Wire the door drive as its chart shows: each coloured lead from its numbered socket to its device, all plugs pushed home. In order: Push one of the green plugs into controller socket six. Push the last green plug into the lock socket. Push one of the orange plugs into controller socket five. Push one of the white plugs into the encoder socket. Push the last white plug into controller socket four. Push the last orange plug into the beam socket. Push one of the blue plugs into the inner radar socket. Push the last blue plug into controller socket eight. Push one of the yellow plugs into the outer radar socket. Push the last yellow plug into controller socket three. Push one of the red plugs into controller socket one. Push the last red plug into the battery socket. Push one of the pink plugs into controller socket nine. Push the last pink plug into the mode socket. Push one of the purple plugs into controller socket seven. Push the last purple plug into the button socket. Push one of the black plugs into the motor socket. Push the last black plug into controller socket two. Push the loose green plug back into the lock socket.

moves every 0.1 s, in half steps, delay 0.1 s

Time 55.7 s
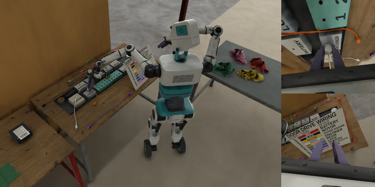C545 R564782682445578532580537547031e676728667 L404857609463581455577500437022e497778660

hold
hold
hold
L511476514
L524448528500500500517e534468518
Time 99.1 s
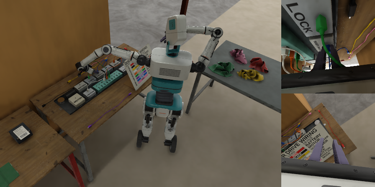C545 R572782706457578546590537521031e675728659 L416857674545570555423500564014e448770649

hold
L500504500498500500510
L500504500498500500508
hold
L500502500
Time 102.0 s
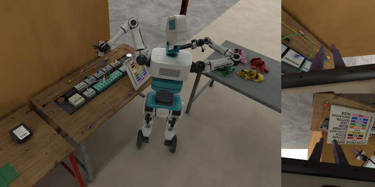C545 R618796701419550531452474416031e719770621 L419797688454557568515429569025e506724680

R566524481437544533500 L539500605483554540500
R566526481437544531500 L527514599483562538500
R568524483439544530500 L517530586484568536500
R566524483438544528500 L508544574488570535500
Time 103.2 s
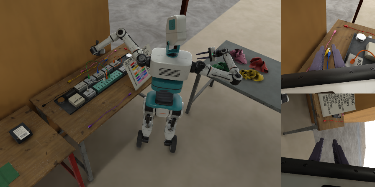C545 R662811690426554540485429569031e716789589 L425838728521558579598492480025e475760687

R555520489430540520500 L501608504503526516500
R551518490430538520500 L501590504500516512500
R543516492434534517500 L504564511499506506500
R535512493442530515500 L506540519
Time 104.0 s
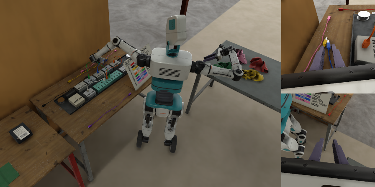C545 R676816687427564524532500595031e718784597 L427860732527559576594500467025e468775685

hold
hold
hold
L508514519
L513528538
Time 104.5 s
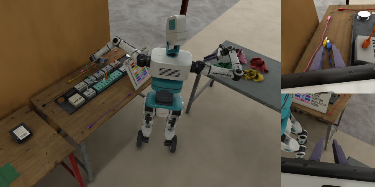C545 R676816687428565524532500595031e718784597 L427861733527559576594500467025e469775686

L513534538
L509530527
L507524517
L504520509
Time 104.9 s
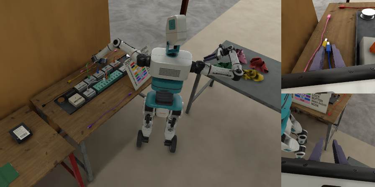C545 R676816687428565524532500595031e718784597 L430867740527559576594500467025e469780687

L501512504
hold
L500508502498500500475
hold
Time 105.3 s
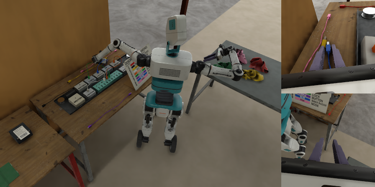C545 R676816687428565524532500595031e718784597 L430868740526558577594501467025e469781687

hold
hold
hold
R500500502
hold
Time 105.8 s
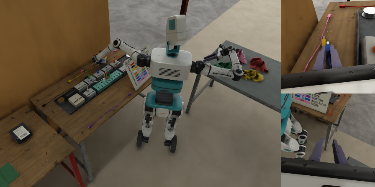C545 R677816687428565524532500595031e718784597 L429868740526558577594501467014e469781687

hold
hold
L502480500498502498500
L502448500
L502418500494504499500
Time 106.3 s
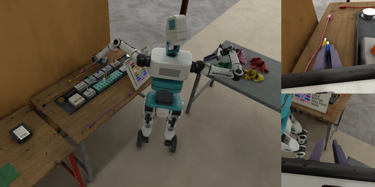C545 R676816687428565524532500595031e718784597 L430863740527559576594500466014e471777688

L503402495489508498500
L502394491485510499500
L502394487482510499500
L504396481479510498500
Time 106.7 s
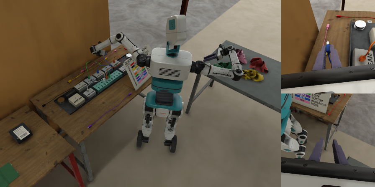C545 R676816687428565524532500595031e718784597 L430841738531567567592496461014e477763690

L507398474475510499500
L508400468469512500500
L512402465465512501500
L514406459463510499500e510460486
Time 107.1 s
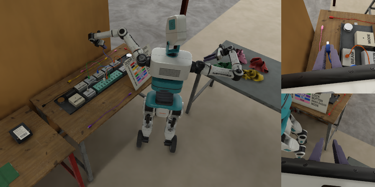C545 R676816687428565524532500595031e718784597 L432818731536580548589487456014e481753690

L515408452461510499500e501452473
L516414448460510502500e498448468
L518422446458510504500e500454469
L518434448460510506500e502468477
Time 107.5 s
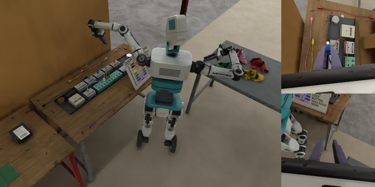C545 R676816687428565524532500595031e718784597 L435799720537591519586475456014e482742684

L519444450465510507500e505476485
L521452449465512509500e515476491
L522460445463512511500e523470493
L528468435458516516500e554464506
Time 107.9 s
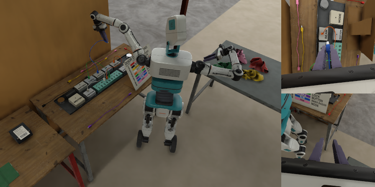C545 R676816687428565524532500595031e718784597 L440788709531595491585469457014e485736681

L533478426456520523500e591468527
L537496428461524528500e621478538
L536518432467524529500e634490537
L533536439473522530500e634502531
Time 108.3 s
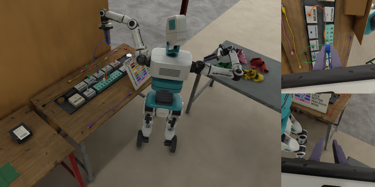C545 R677817687428565524532500595031e718784597 L447787693508592461583472452014e510730687

L528550446479522530500
L527564452485520529500
L526576456491516528500
L523586461497514525500
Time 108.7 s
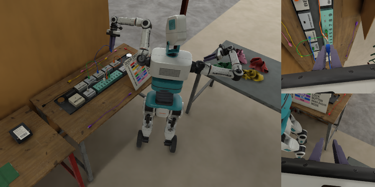C545 R677816687428565524532500595031e718784597 L453800682481586452580485442014e537735691

L522594465500512522500
L519600470501508518500
L514606477503504516500
L509610484502502512500
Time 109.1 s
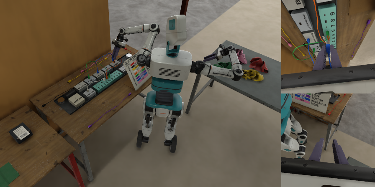C545 R677816687428565524532500595031e718784597 L457822676466582454578497437014e551745693

L506608489502502508500
L503596495
L502582500
L500566502
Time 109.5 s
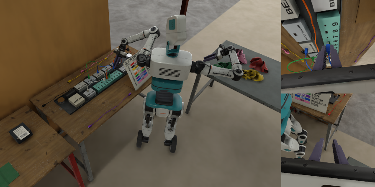C545 R676816687428565524532500595031e718784597 L458844674462581454577500437014e550755698

L500548500
L502524500
hold
hold
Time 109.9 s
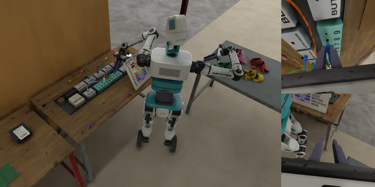C545 R676816687428565524532500595031e718784597 L458850674462581455577500436014e548758700

hold
hold
hold
L498498500
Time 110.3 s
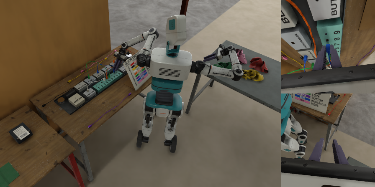C545 R676816687428565524532500595031e718784597 L458850674463581455577500436014e548758700

hold
hold
hold
L500506502
L500512502
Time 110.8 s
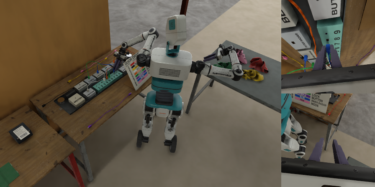C545 R677816687428565524532500595031e718784597 L458851675463581455577500437014e548758700

L500514500
L500514500
L500516500
L500516500
